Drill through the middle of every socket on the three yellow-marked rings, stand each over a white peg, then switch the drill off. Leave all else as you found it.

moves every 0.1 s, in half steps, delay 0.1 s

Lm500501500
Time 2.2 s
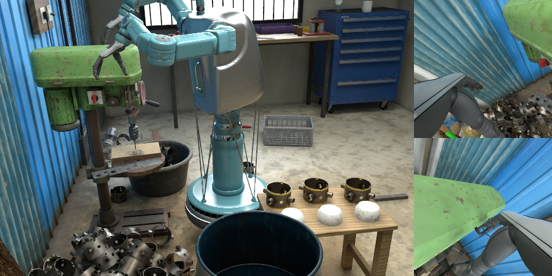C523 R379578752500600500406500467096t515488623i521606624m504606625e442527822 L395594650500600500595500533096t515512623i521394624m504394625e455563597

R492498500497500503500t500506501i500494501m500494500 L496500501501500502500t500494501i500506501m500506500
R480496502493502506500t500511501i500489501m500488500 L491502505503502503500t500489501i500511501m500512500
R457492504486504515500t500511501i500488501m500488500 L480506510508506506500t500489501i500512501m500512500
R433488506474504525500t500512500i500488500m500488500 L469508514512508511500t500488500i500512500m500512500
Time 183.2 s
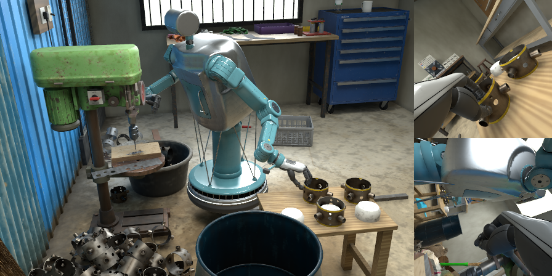C523 R416675771498551414561432458000t513549621i521545624m503550626e453637855 L591713616538592491410539520006t515463625i521442625m504442625e564656695

Li500505500m501500500
Lt500498499i500503500
Lt501489497i500503498m500502499
Lt501482494i499508496m500505498
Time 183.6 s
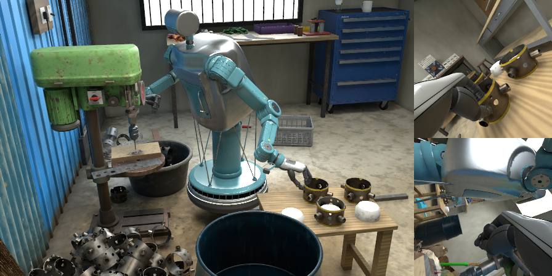C523 R416675771498551414561432458000t513549621i521545624m503550626e453637855 L592713617538592491410539520003t515464625i521446626m505444625e564656695

L500494500499500498500t501484495i499507496
L500488500499500496500t501487496i499508497
L498478501498500492500t501486495i500509496
L498472501497500490500t502485494i500511496m500506497
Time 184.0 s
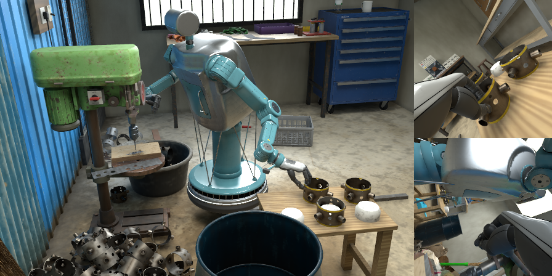C523 R416675771498551414561432458000t513549621i521545624m503550626e453637855 L591712617538592491410540520000t515460624i521446625m504444625e564656695

L498470501498500492500t502482493i499512495m500507497
L501470502498500494500
L500480500m500507496
hold
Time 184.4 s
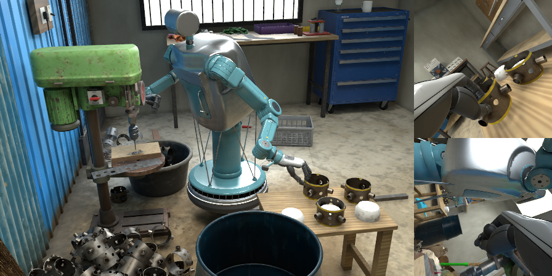C523 R416675771498551414561432458000t513549621i521545624m503550626e453637855 L591707617543590489412544520000t515460624i520446625m504445625e564655696

L498496501
hold
hold
Rt506510495
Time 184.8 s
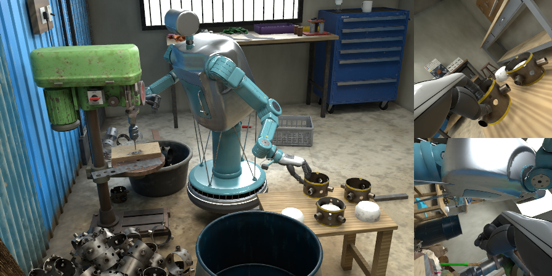C523 R416675771498551414561432458000t513549621i521545624m503550626e453637855 L591706617543590489412544520000t515460624i520446625m504445625e565655696

L500498500499500498500
hold
Rt506510496 L500496500
L498496501
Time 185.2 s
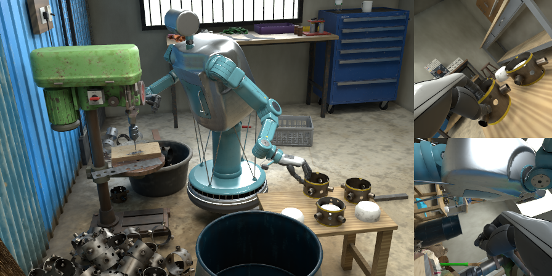C523 R416675771498551414561432458000t513549621i521545624m503550626e453637855 L591706617543590489413545520000t515460624i520446625m504445625e564655696

L487494500
L468494499499502496500e498504494
L441492497499508496500
L415488494499512496500
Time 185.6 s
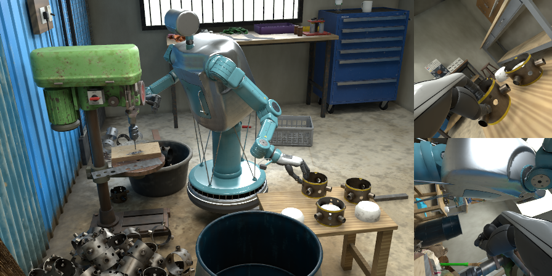C523 R416675771498551414561432458000t513549621i521545624m503550626e453637855 L588706616544589489413545520000t515460624i520446625m504445625e564656695

L392484495499516496500
L378484497499518496500e475524487
L372482499499522498500e476522482
L373482501500526500500e475522480
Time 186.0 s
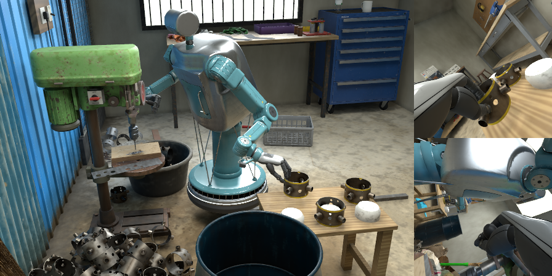C523 R416675771498551414561432458000t513549621i521545624m503550626e453637855 L567703615544588483417547529000t515460624i520446625m504445625e560660694

L371482503500528500500e471524480
L372484505499528498500e460530485
L373484507499528498500e444534496
L371486510502530499500
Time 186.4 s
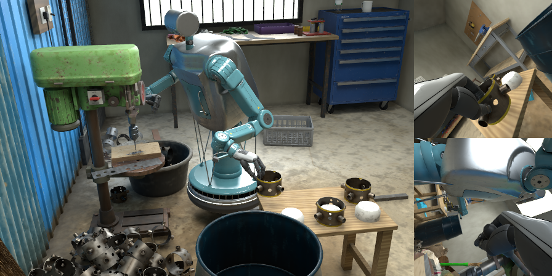C523 R416675771498551414561432458000t513549621i521544624m503550626e453637855 L542700615540588476423547543000t515460624i520446625m504445625e553665690

L372486512500532500500
L372488513499532498500
L374490517500532500500
L374490519500534500500e448520480
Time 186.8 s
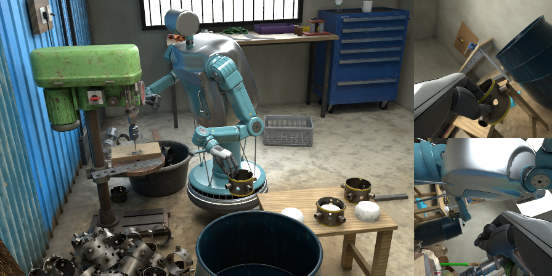C523 R416675771498551414561432458000t513549621i521545624m503550626e453637855 L511697617534588467437547561000t515460624i520446625m504445625e541672688

L373492524500536500500e450518480
L374492526500536500500e447516485
L376494531500538500500e445512491
L377496535500540500500e448510495
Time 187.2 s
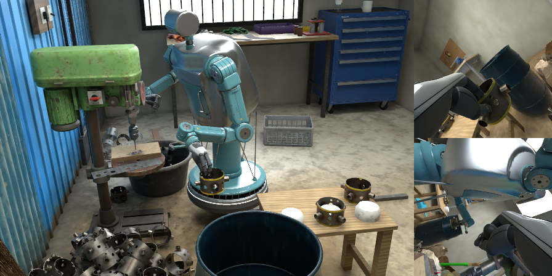C523 R416675771498551414561432458000t513549621i521545624m503550626e453637855 L488696621526588461452547574000t515460624i520446625m504445625e529676684

L379500541500542500500e451508498
L380500547500542500500e454506493
L384502552498544501500e461502487
L388506557500546500500e464502492
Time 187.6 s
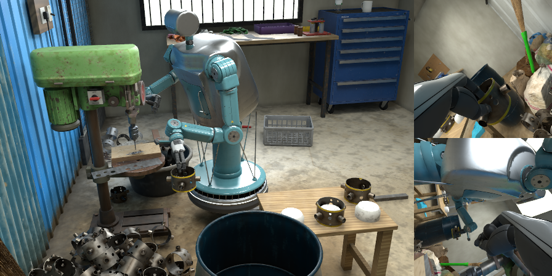C523 R416675771498551414561432458000t513549621i521545624m503550626e453637855 L458696630512588455478547586000t515460624i520446625m504445625e518678683

L392508566500548500500e469502501
L397510575500550500500e474500504
L404512583500552500500e480500504
L413516591501554502500e487500504
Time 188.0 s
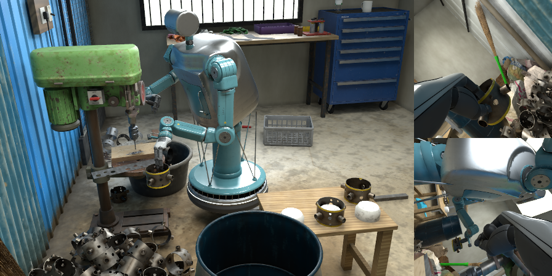C523 R416675771498551414561432458000t513549621i521545624m503550626e453637855 L437697641498588453505547588000t515460624i520446625m504445625e511678682

L424520600501554502500t501482493i500512495m501507497e493500506
L434522608502554499500e495500506
L446522612502552499500e499500504
L458524617500552500500e502500506
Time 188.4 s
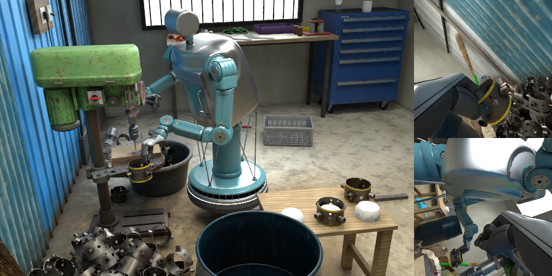C523 R416675771498551414561432458000t513549621i521545624m503550626e453637855 L417701664479588458542547578000t515460624i521446625m504445625e508678683

L470524622501552502500e506500507
L479524623502548501500e507502508
L488522612502542499500e505502509
L496520597502536499500e504500507
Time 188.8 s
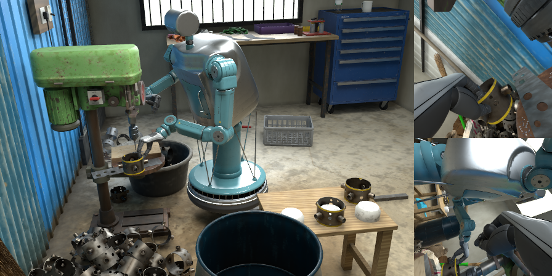C523 R416675771498551414561432458000t513549621i521545624m503550626e453637855 L409706689466588468567547558000t514460624i521447625m504444625e508678685

L501514571502526501500
L501508544502516501500i499511495m500508495
L500502521
L500500508
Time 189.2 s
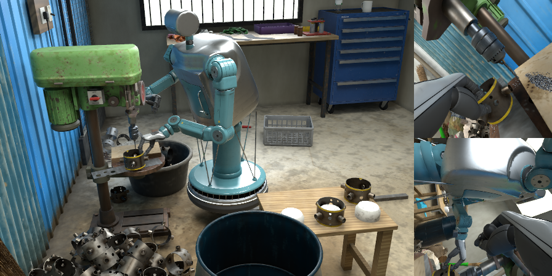C523 R416675771498551414561432458000t513549621i521545624m503550626e453637855 L408710705461589476577546544000t514460624i521447625m504444625e508678687

hold
L500498500499502502500
hold
hold
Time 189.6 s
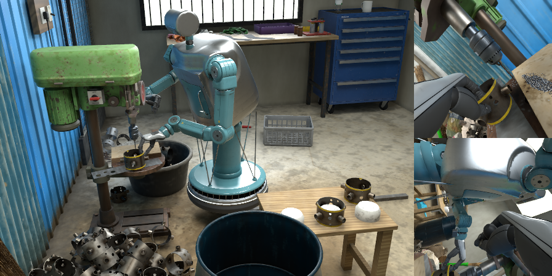C523 R416675771498551414561432458000t513549621i521545624m503550626e453637855 L408710706460589477578546543000t514460624i521446625m504444625e508678687

Lt503483493m501509496
hold
hold
hold
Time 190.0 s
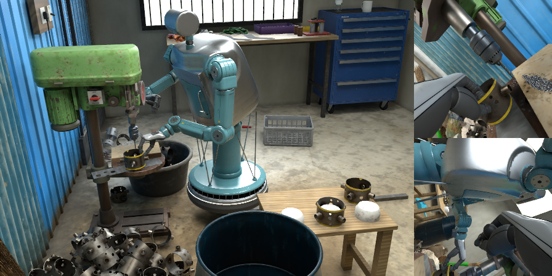C523 R416675771498551414561432458000t513549621i521545624m503550626e453637855 L408710706460589477578546543000t514460624i521447625m505445625e508678687

hold
hold
hold
hold
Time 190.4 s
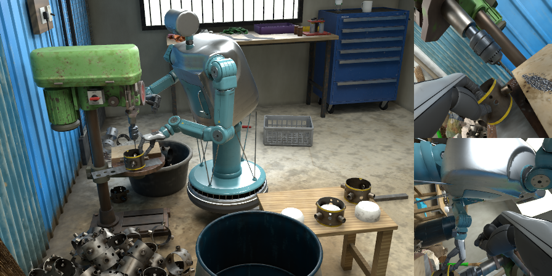C523 R416675771498551414561432458000t513549621i521545624m503550626e453637855 L408710706460589477578546543000t515461624i521447625m505445625e508678687

hold
hold
hold
hold
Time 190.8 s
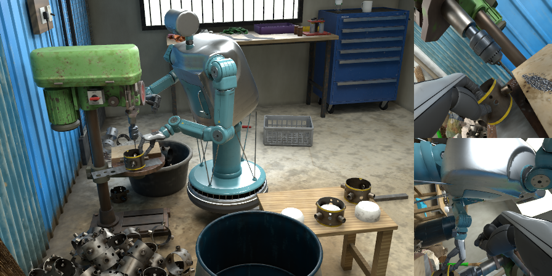C523 R416675771498551414561432458000t513549621i521545624m503550626e453637855 L408710706460589477578546543000t515461624i521447625m505445625e508678687

hold
L500500515502498506500
L500502527502496508500t503486495i500509497m500507496
L500504529t503487496i500508497
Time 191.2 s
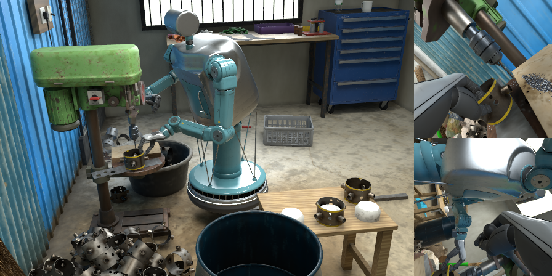C523 R416675771498551414561432458000t513549621i521544624m503550626e453637855 L408710707459588477577547544000t515460624i521447625m505445625e508678687

L501504523t502488496i499507497
L499502523
L499502523t502488496m500506497
L498504515t502489496
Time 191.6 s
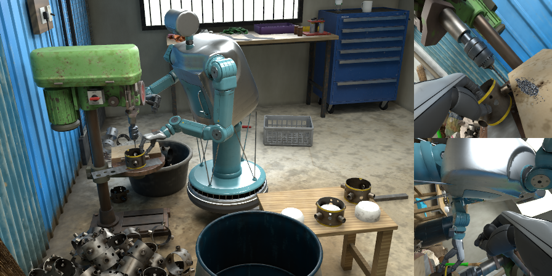C523 R416675771498551414561432458000t513549621i521545624m503550626e453637855 L408711712458588477575548545001t515461624i521446625m505445625e507678692

L500506506i500507498
L501504502m500505497
Lt502490497
hold
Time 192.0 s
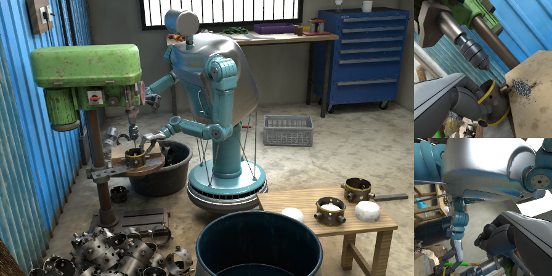C523 R416675771498551414561432458000t513549621i521545624m503550626e453637855 L408712714458588477575548545001t515461624i521446625m505445625e507677693

hold
hold
hold
hold
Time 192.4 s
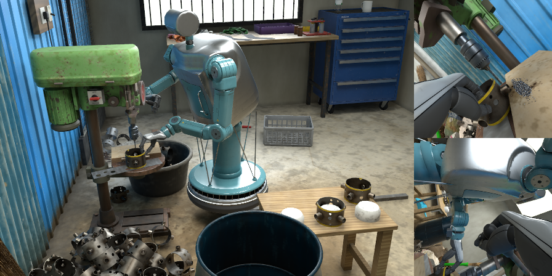C523 R416675771498551414561432458000t513549621i521545624m503550626e453637855 L408712714458588478575548545001t515461624i521446625m505445625e507677693

hold
hold
hold
hold
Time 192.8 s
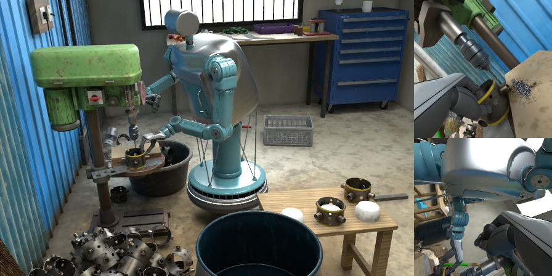C523 R416675771498551414561432458000t513549621i521545624m503550626e453637855 L408712714458588478575548545001t515461624i521446625m505445625e507677693

hold
hold
hold
hold
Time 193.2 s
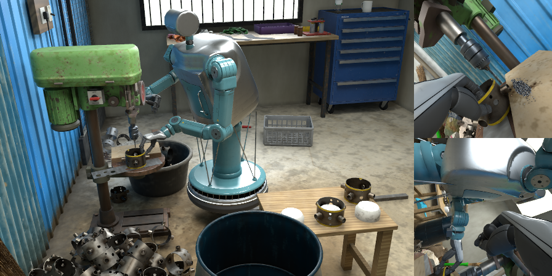C523 R416675771498551414561432458000t513549621i521545624m503550626e453637855 L408712714458588478575548545001t515461624i521446625m505445625e507677693

hold
L501500504501498502500e493500496
L502500508501496502500e489500497
L503500510498496501500e487500500
